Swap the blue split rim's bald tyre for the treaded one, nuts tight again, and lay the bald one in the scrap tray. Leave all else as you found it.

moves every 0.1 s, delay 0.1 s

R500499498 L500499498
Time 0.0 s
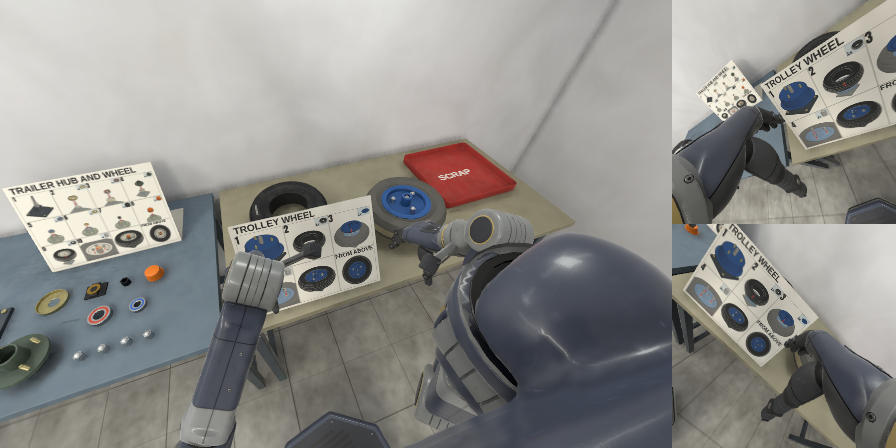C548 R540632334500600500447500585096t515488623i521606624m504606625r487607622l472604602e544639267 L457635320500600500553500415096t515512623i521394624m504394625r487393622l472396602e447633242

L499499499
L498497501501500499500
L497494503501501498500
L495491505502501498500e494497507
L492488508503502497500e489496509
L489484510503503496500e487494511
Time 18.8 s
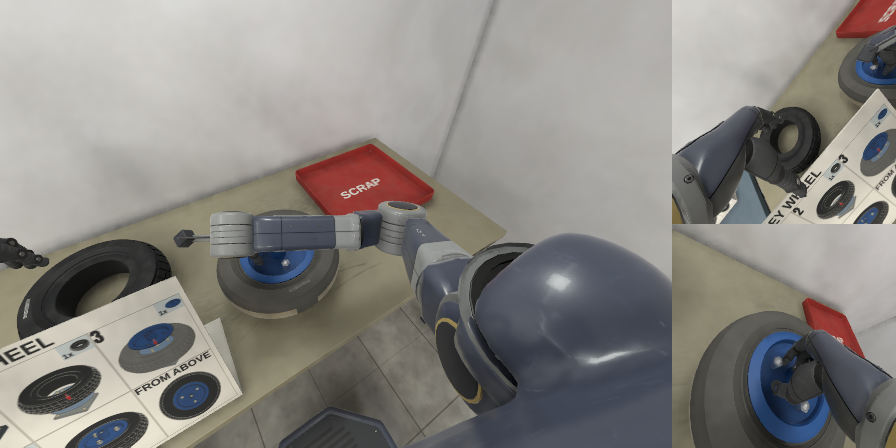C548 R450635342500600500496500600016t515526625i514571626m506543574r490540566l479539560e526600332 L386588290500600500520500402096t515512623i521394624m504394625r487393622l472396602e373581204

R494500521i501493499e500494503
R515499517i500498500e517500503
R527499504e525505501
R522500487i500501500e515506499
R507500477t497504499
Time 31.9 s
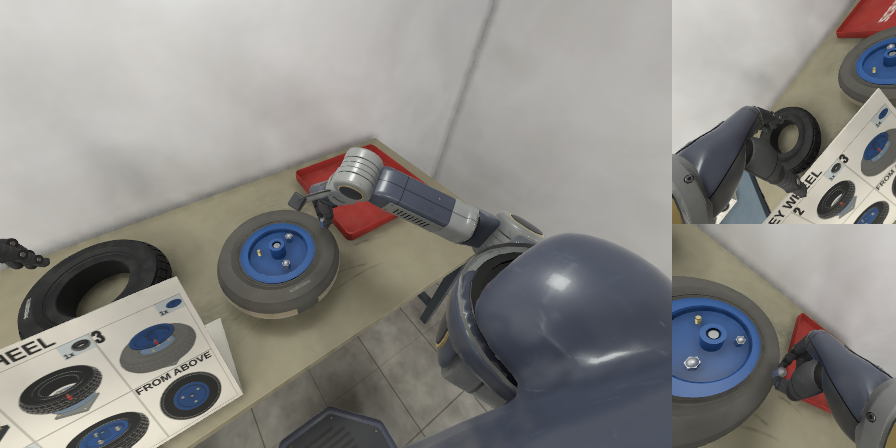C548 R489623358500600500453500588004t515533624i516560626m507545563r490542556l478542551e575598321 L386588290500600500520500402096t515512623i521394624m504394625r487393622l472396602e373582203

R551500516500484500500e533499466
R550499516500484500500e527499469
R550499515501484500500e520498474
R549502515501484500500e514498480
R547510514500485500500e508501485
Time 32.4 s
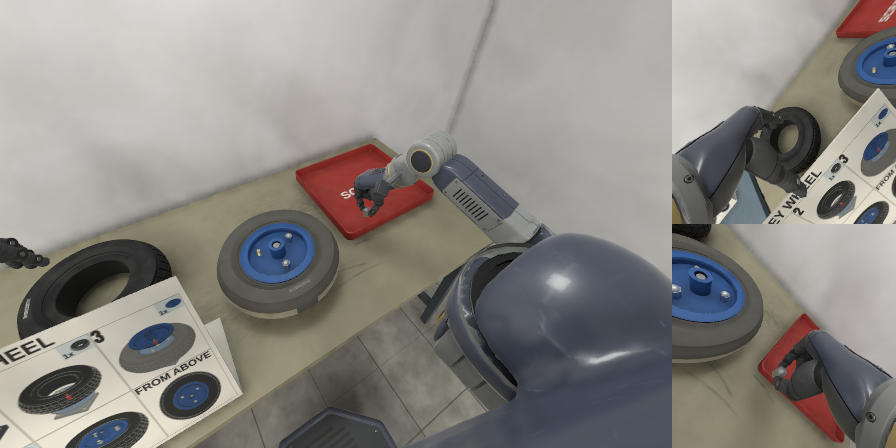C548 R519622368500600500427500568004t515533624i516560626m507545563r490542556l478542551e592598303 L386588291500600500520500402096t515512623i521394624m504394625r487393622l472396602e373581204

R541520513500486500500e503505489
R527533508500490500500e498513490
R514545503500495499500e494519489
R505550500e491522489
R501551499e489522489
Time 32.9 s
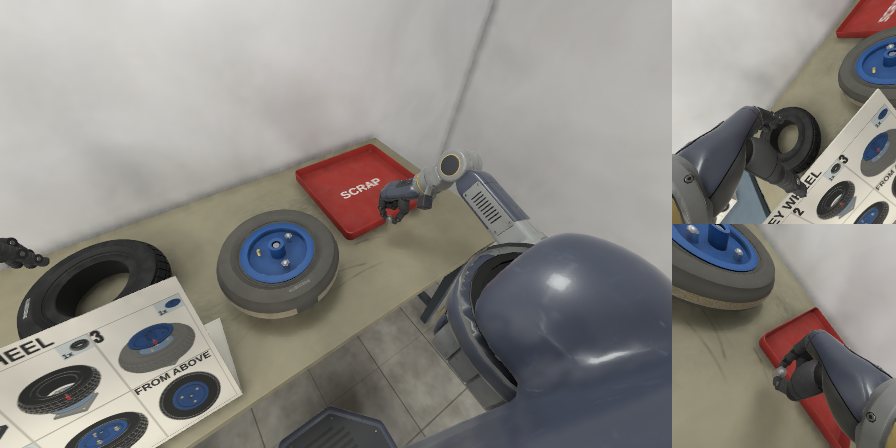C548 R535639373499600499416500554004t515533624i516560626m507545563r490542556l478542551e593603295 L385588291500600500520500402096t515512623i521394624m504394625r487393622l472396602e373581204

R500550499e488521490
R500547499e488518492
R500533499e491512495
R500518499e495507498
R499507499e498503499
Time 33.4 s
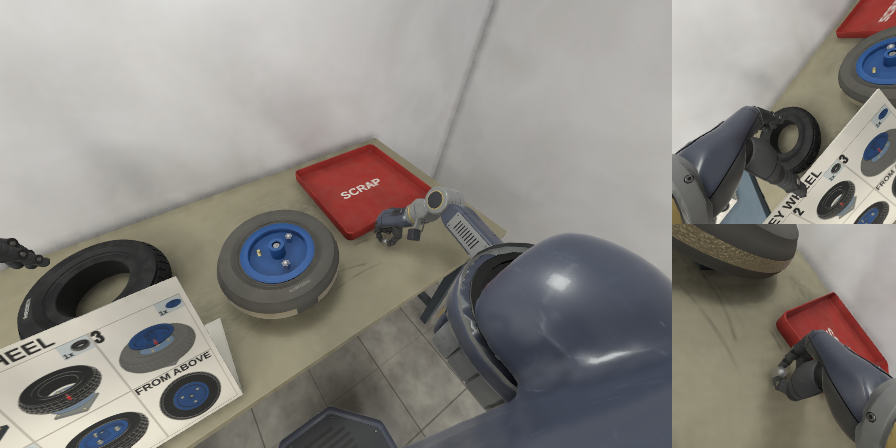C548 R535663373500600500416500554004t515533624i516560626m507545563r490542556l478542551e587613291 L385588291500600500520500402096t515512623i521394624m504394625r487393622l472396602e373581204

hold
R500499499
hold
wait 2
R500499499
hold
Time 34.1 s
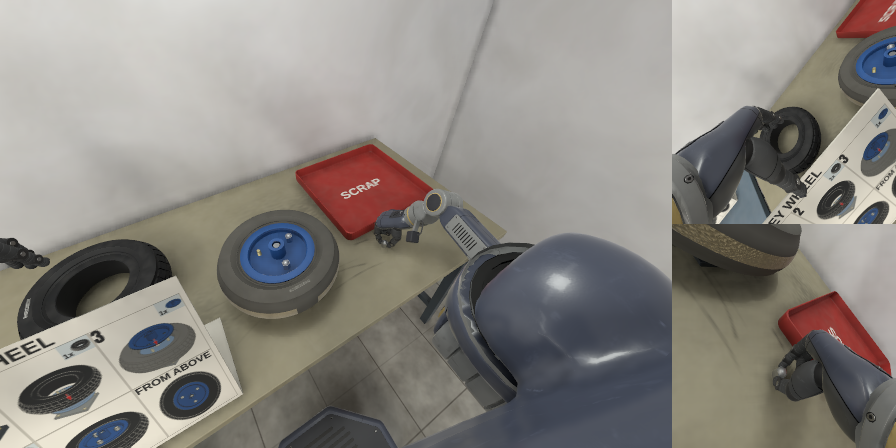C548 R535664373500600500416500554004t515533624i516559626m507545563r490542556l478542551e587614290 L385588291500600500520500402096t515512623i521394624m504394625r487393622l472396602e373581204

hold
Rt501507498i501493498
Rt500501500i500499500
Rt500498500i500502500
Rt500497500i500503500
Rt500496500i499504500
Rt500493500i499509500m500500502r500499502l500499501
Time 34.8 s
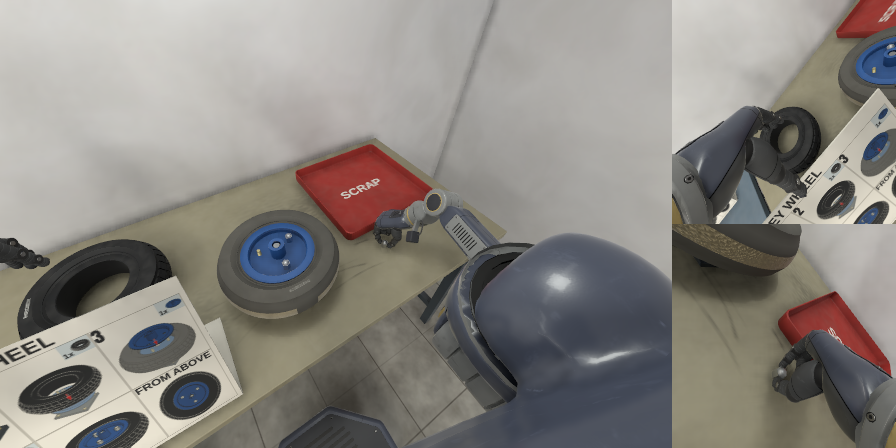C548 R534664373500600500416500554008t515530624i516562626m507545563r490542556l478542551e587614290 L385588291500600500520500402096t515512623i521394624m504394625r487393622l472396602e373581204

Rm500497504r500497503l501497503
Rt500496500m500499507r500498506l500499504
Rm500500504r500499504l501498505
Rm499500506r500500503l501499506
R500493499i500499499m500500502r500500502l501499504
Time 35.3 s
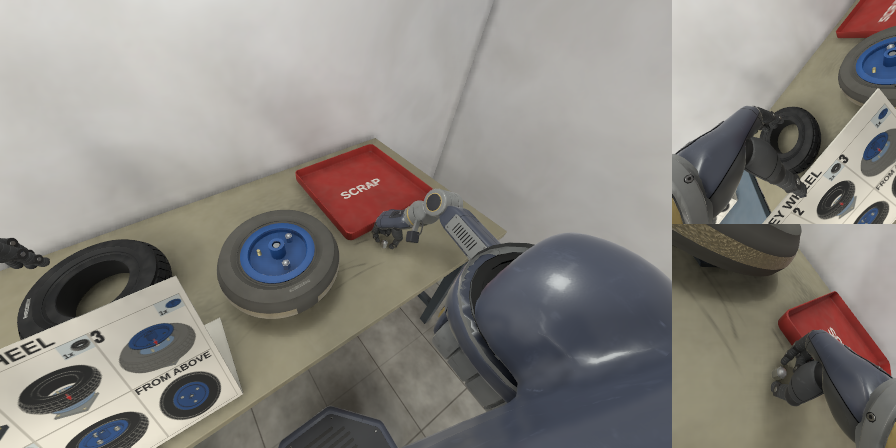C548 R534664373500600500416500554018t515524624i515571626m507543568r490540561l478540555e587614290 L385588291500600500520500402096t515512623i521394624m504394625r487393622l472396602e373581204

R500483499m500500502r500500502
R500470499i500499500m500500502r500500502l500500501
R500458499r500500502l500500501e511484508
R500450499r500500502e512479511
R500448499m500501502r500500502e511477512
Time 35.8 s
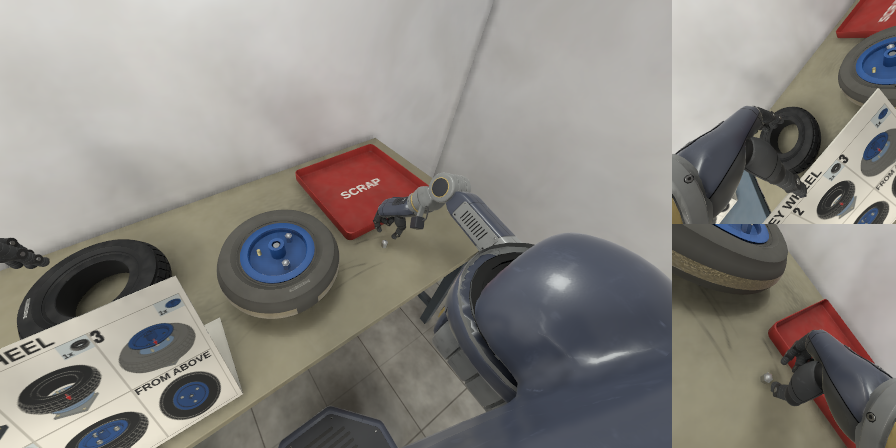C548 R534649373500600500416500554018t515524624i515570626m506543572r490540564l479539559e590609292 L386588291500600500520500402096t515512623i521394624m504394625r487393622l472396602e373581204

R495449498e509477513
R488452496500499500500e506478516
R476461493e501483518
R463476490500499500500e495489520
R454488488500498500500e490494521
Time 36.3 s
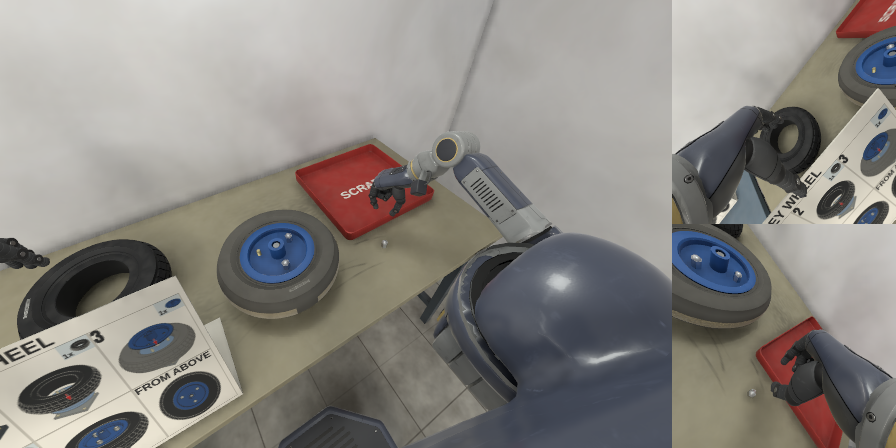C548 R526625372500600500415500553018t515524624i515570626m507543574r490540566l479539559e594598300 L385588291500600500520500402096t515512623i521394624m504394625r487393622l472396602e373581204

R451496487e486498522
R451499487500498501500e484499523
R450500487500498501500e481498525
R450499487500498500500
R451499486500498500500
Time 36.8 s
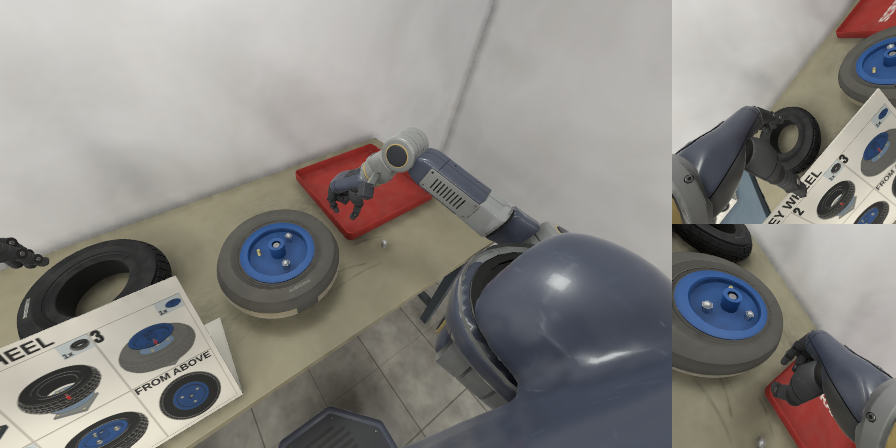C548 R499623365500600500414500550018t515524624i515570626m507543574r490540566l479539559e586596312 L386588291500600500520500402096t515512623i521394624m504394625r487393622l472396602e373581204

R451499486
R450500487501498501500e469495526
R452504487
R456511488500498500500
R468512491
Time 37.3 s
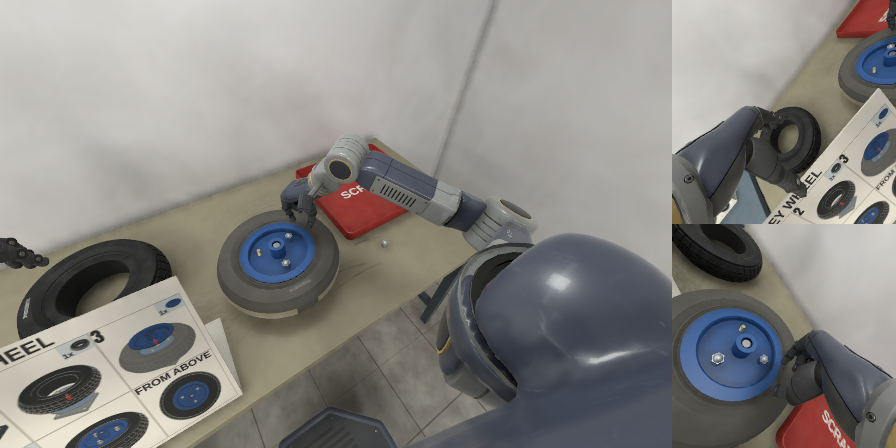C548 R473624358500600500412500547018t515524624i515570626m507543574r490540566l479539559e571594326 L386588291500600500520500402096t515512623i521394624m504394625r487393622l472396602e373581204

R485506495
R498501498
hold
hold
hold
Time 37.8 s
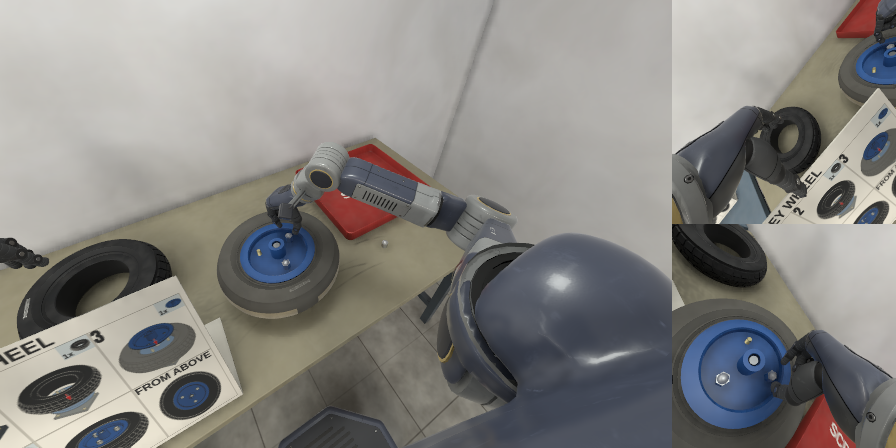C548 R466627357500600500412500547018t515524624i515570626m507543574r490540566l479539559e564595329 L386588290500600500520500402096t515512623i521394624m504394625r487393622l472396602e373581204

hold
hold
hold
R502507501i500498500
R503515503t501507499i501491498r500500499
R503519504t500502500i500498500r500501500e502507495
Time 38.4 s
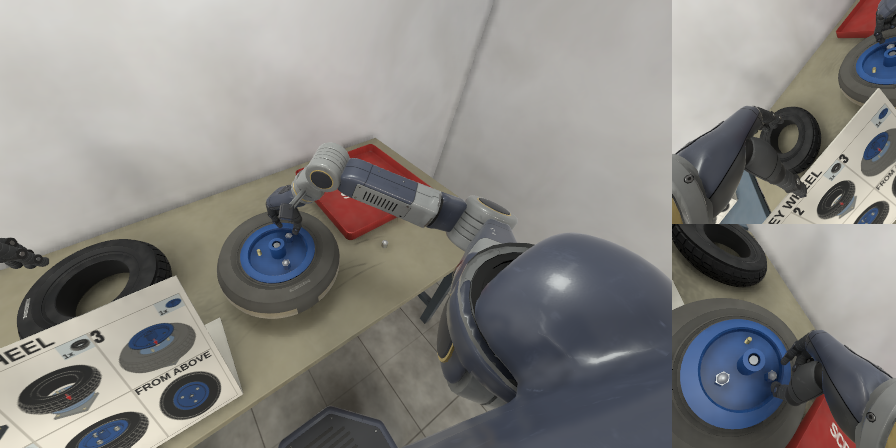C548 R467628357500600500411500546018t515524624i515570626m507543574r490540566l479539559e564596328 L386588290500600500520500402096t515512623i521394624m504394625r487393622l472396602e373581204

R502517504
R503511505r500500501
R505505506i500501500
R510501501
R512500494
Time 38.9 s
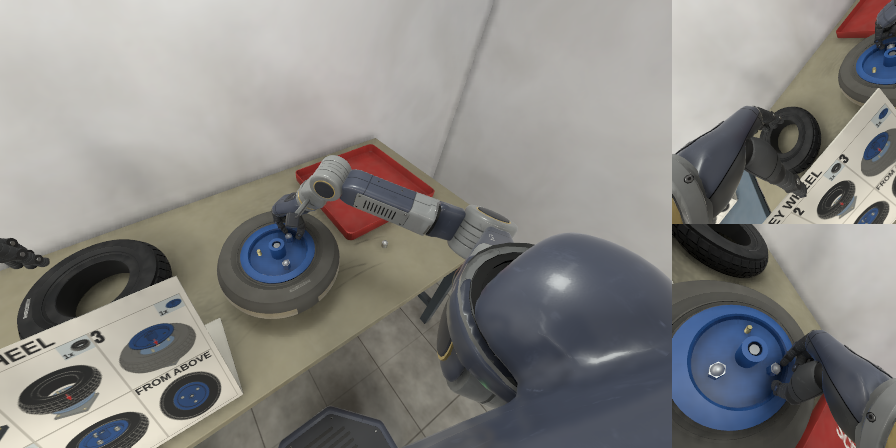C548 R468636360500600500411500546014t516526624i515568626m507544574r490540566l479539559e565599326 L386588290500600500520500402096t515512623i521394624m504394625r487393622l472396602e373581203

R504500483
R492500477t497496501
R479500485500499500500t498497501
R476499502i501493499e478494514
R489498518t500501500e487491511
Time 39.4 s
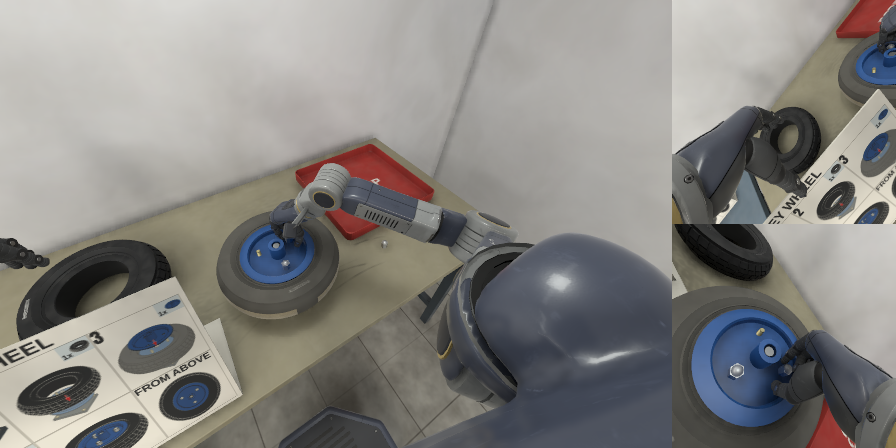C548 R466636353500600500412500547016t515525625i515570626m507544574r490540566l479539559e564601325 L386588290500600500520499402096t515512623i521394624m504394625r487393622l472396602e373581203

R508499523i500499500e502495502
R523499513e515501493
R526499496t496506498e521505487
R512500480t499502499e512505491
R494500475e498504499
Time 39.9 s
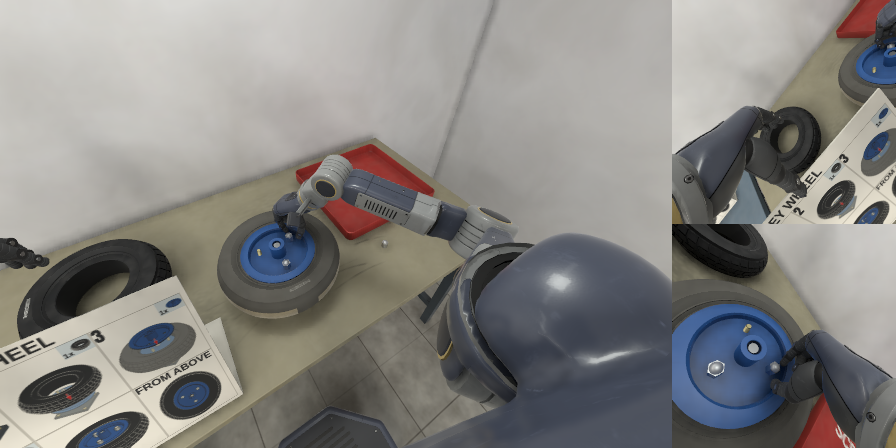C548 R469635359500600500411500546012t517529624i515567626m507544574r490540566l479539559e567599325 L386588290500600500520500402096t515512623i521394624m504394625r487393622l472396602e373581203

R479500485e484500508
R476500501e478496513
R490499518
R508499524
R523499513t497501500
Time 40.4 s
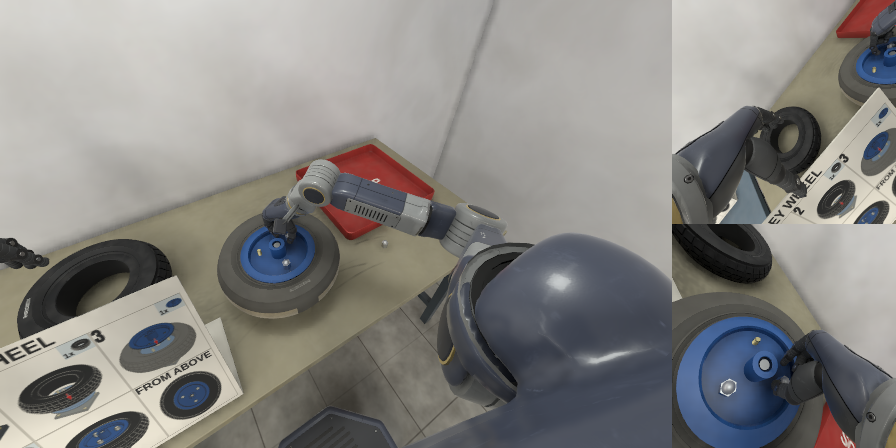C548 R463635357500600500411500546016t518525624i515568626m507544574r490540566l479539559e562599328 L386588291500600500520500402096t515512623i521394624m504394625r487393622l472396602e374581204

R526499497t494505500
R512500480
R495500475t497498500
R479500485e485498509
R475500501t500499500e478493514
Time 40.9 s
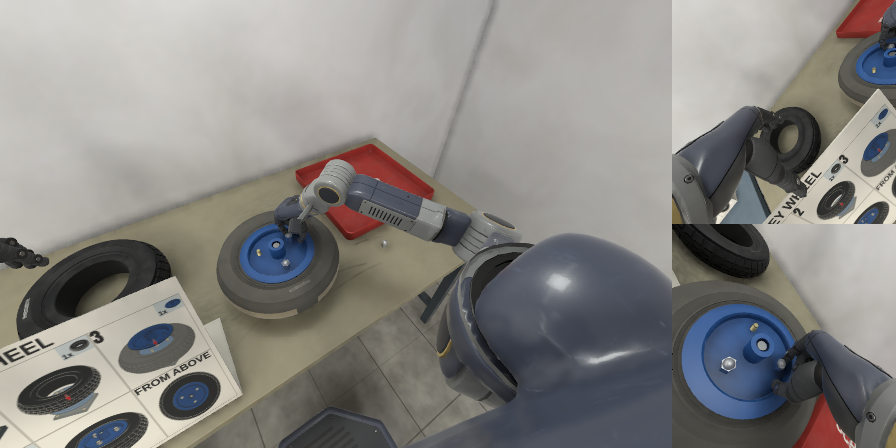C548 R470635356500600501412499547016t515527625i514573626m507544574r490540566l479539559e566601324 L386588290500600500520500402096t515512623i521394624m504394625r487393622l472396602e373581203

R490499518e488493509
R509500524e502496502
R523499513
R526499496t495506499
R512500480t499502499i500501500
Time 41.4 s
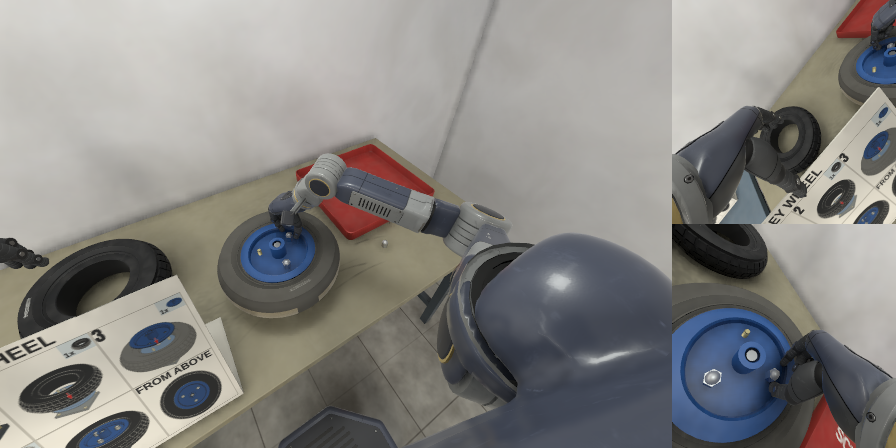C548 R467635361500600500411500546017t516524625i515567625m507544574r490540566l479539559e564599327 L386588291500600500520500402096t515512623i521394624m504394625r487393622l472396602e373581204

R494500475
R479500485
R476500502i501493499
R490499519e488493509
R508499523i500499500e502494502
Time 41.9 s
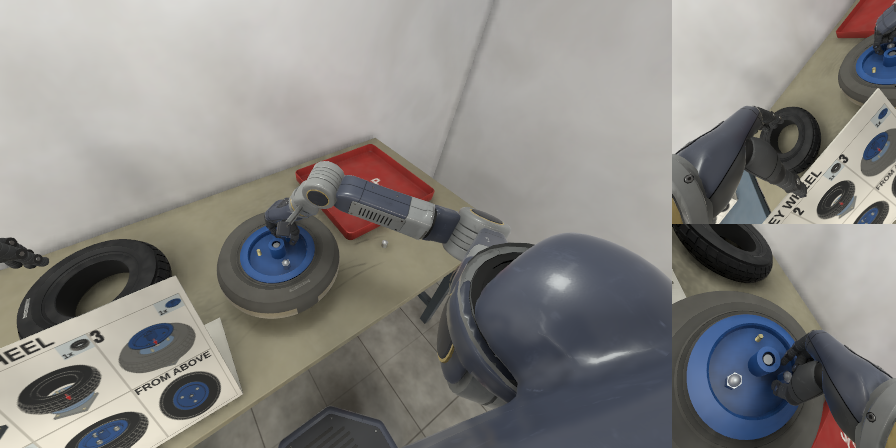C548 R463635355500600500411500546015t515526624i515569626m507544574r490540566l479539559e562600327 L386588290500600500520500402096t515512623i521394624m504394625r487393622l472396602e373581204

R523499513t497502500e516499493
R526500496t495506499e522504488
R512500479
R495500475t497498501
R479500485t499498501
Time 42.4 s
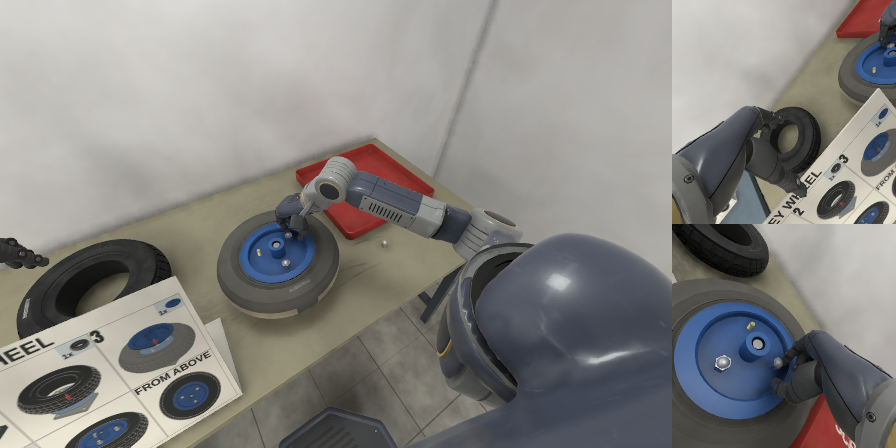C548 R470635358500600500411500547012t517528624i515568626m507544574r490540566l479539559e567600324 L386588290500600500520500402096t515512623i521394624m504394625r487393622l472396602e373581203

R475500502i501492499
R490499519i500497500
R509499524i500499500
R523499513t497502499e516498493
R527500498t494506499i500501500e523501488
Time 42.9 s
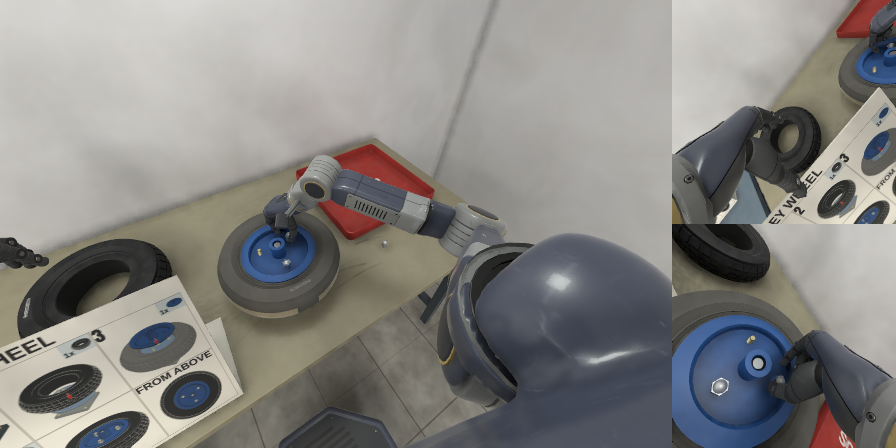C548 R464635360501600500411501546020t520521626i515567626m507544574r490540566l479539559e562599328 L386588291500600500520500402096t515512623i521394624m504394625r487393622l472396602e374581204

R519500492t499502499
hold
R503501499t496494501
Rt495494501
R501501498t495493501
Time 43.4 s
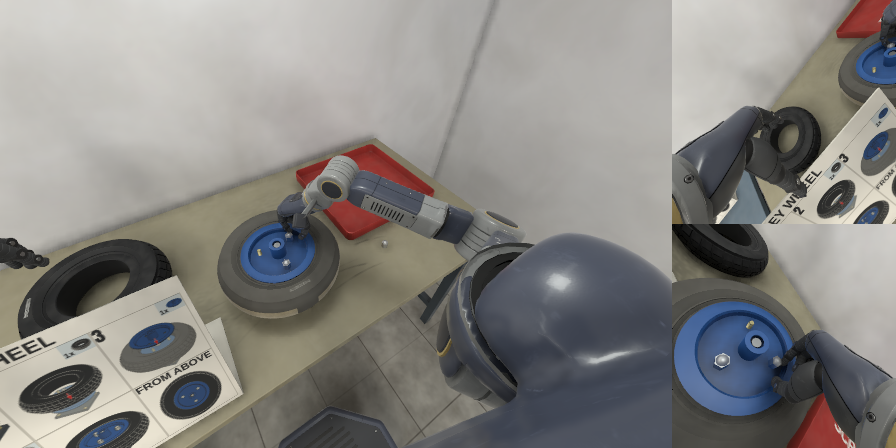C548 R471635359500600500411499546011t518530623i515568626m507544574r490540566l479539559e568600325 L386588291500600500520500402096t515512623i521394624m504394625r487393622l472396602e373581204

R496501487t494492501
R489501478
R479501485t497495501i501497499
R476500502t501501500i501493498
R490498519t503503500i500497499
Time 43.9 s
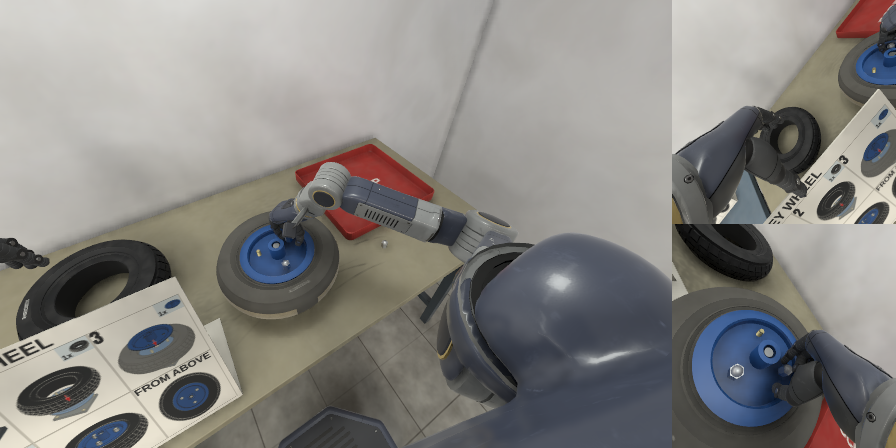C548 R466635353500600500411500547019t512523624i515570626m507544574r490540566l479539559e564601325 L386588290500600499520499402096t515512623i521394624m504394625r487393622l472396602e373581203

R508499524
R522499513i500500501e516498494
R525500494t499507499
R512500479t500503500i500501501
R495500474
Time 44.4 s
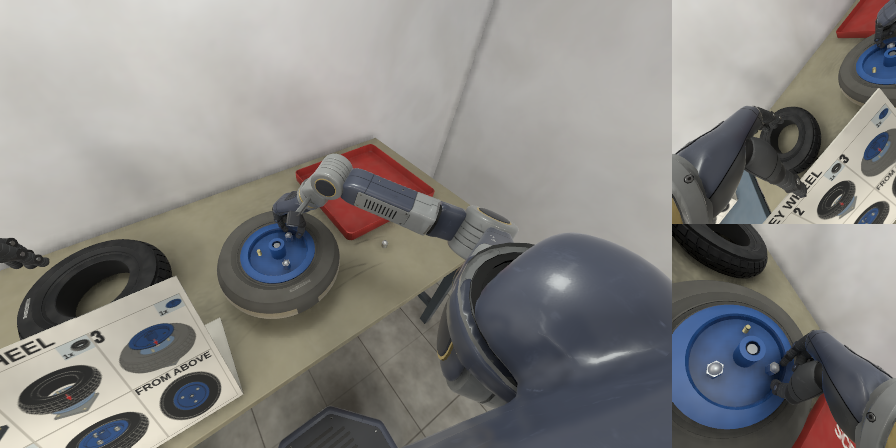C548 R469635359500600500411500546013t517528624i515568626m507544574r490540566l479539559e566600325 L386588290500600500520500402096t515512623i521394624m504394625r487393622l472396602e373581203

R479500485t499498500
R475500502i501492499
R490499519i500497499
R509499524i500499499e504494502
R523499513e516498494
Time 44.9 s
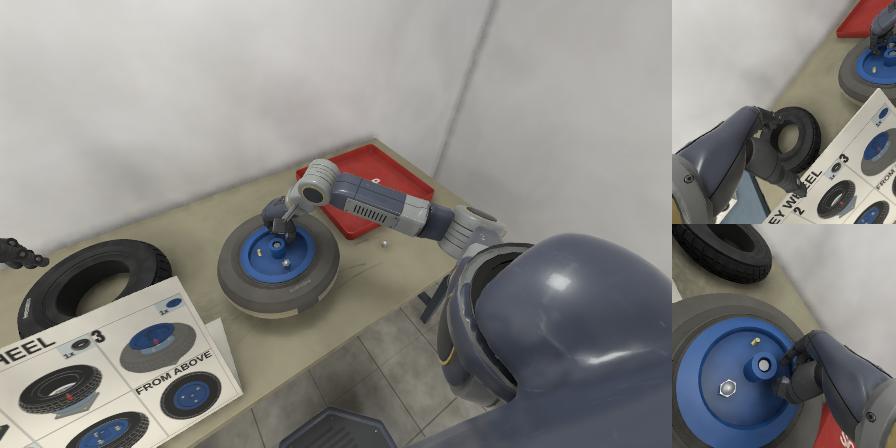C548 R463635357500600500411500546016t518524625i515567626m507544574r490540566l479539559e561600328 L386588291500600500520500402096t515512623i521394624m504394625r487393622l472396602e374581204

R527499496t493506499i500501500e521503488
R512500479t498502500e512505491
R494500475
R479500485
R475500502t500499500i501492499
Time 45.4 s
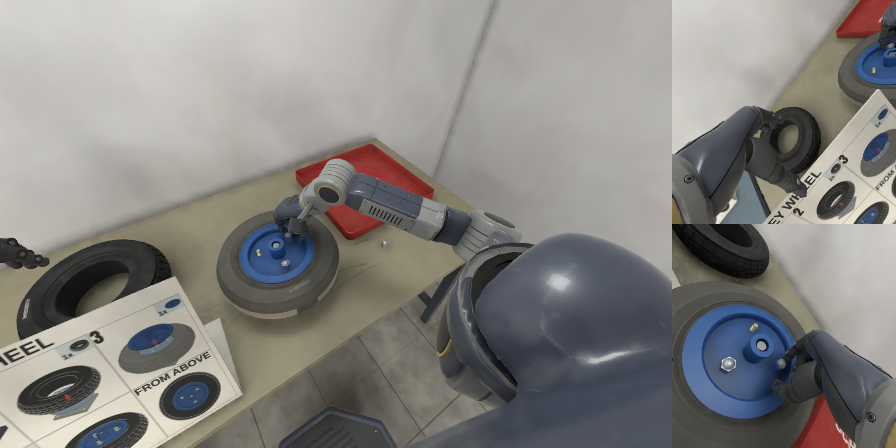C548 R469635355500600501412499547018t515526624i514574626m507544574r490540566l479539559e566601324 L386588290500600499520499402096t515512623i521394624m504394625r487393622l472396602e373581203

R490499519i500497500
R508499524i500499500
R523499513
R526500496t495506499e522503488
R512500479e513503491
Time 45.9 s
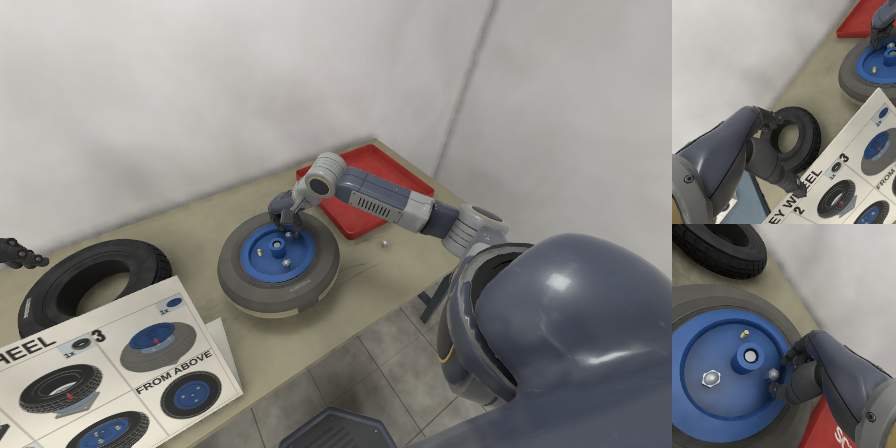C548 R467635361500600500411500546017t516524625i515567625m507544574r490540566l479539559e564600327 L386588291500600500520500402096t515512623i521394624m504394625r487393622l472396602e373581204

R494500475e498503499
R479500485
R475500502t500499500i501493499
R490498519
R508499524i500499500
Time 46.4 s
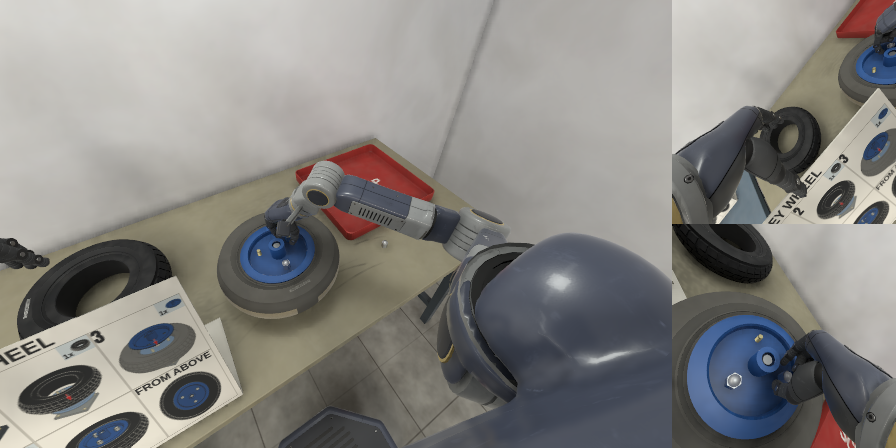C548 R464635354500600500411500546014t514527624i515569625m507544574r490540566l479539559e561600327 L386588290500600500520500402096t515512623i521394624m504394625r487393622l472396602e373581204

R523499513
R527500496t494506499e522503488
R512500479t499502500
R494500475
R479500485
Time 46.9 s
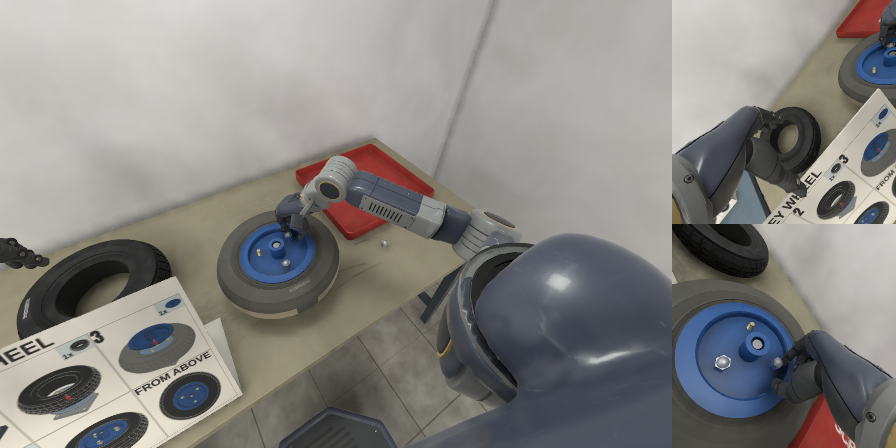C548 R470634357500600501412500547014t515528624i514570626m507544574r490540566l479539559e567600324 L386588290500600500520500402096t515512623i521394624m504394625r487393622l472396602e373581203

R475500502
R490499519
R508499524
R523499513e516498494
R526499496t494506499e522502488
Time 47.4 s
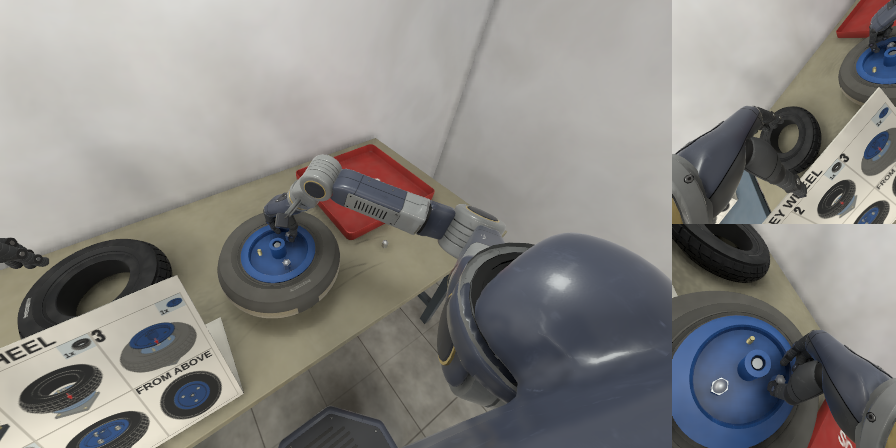C548 R464635360501600500411501546020t520521625i515568625m507544574r490540566l479539559e562600328 L386588291500600500520500402096t515512623i521394624m504394625r487393622l472396602e374581204

R512500479t499502500e513504491
R494500474t498499500
R478500485t499498500
R475500502t500499500i502492499
R490499519i500498500
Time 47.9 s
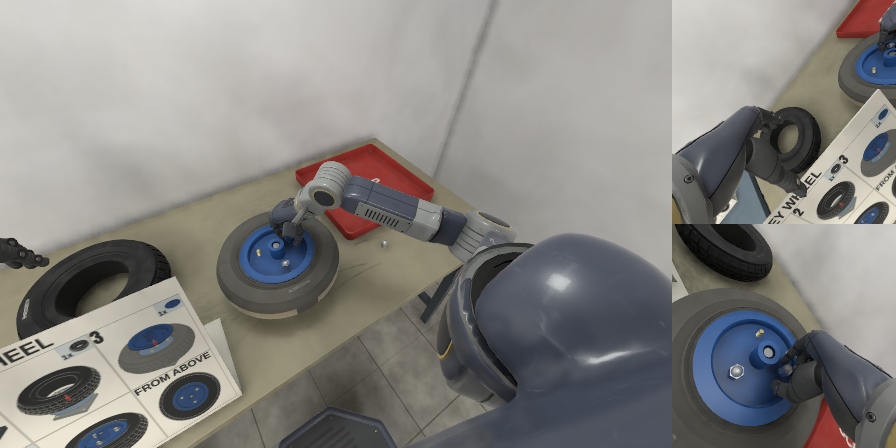C548 R466635353500600500411500547015t515526624i515570626m507544574r490540566l479539559e564601326 L386588290500600500520500402096t515512623i521394624m504394625r487393622l472396602e373581203

R508499524
R523499513
R527499498t495506499
R518500492
hold
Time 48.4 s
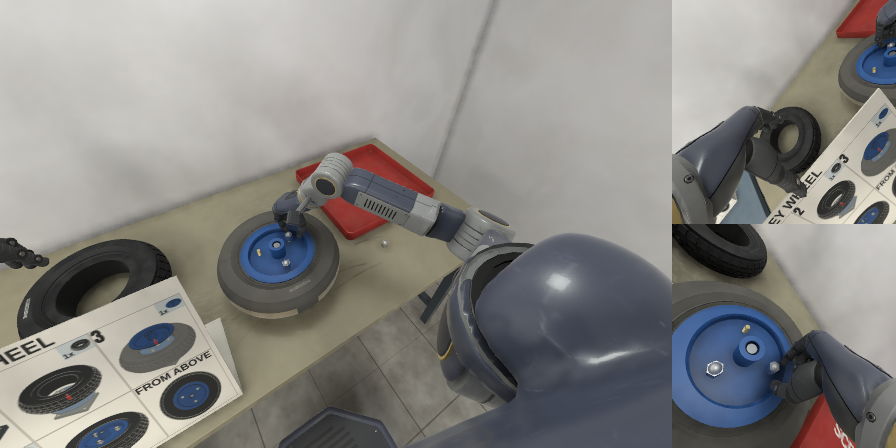C548 R468634360500600500411500546015t516526624i515568626m507544574r490540566l479539559e566601325 L386588290500600500520500402096t515512623i521394624m504394625r487393622l472396602e373581204

Rt497495501
Rt496494501
R501501498t496494501e501497501
R496501487t496493501
R489500478t496493501
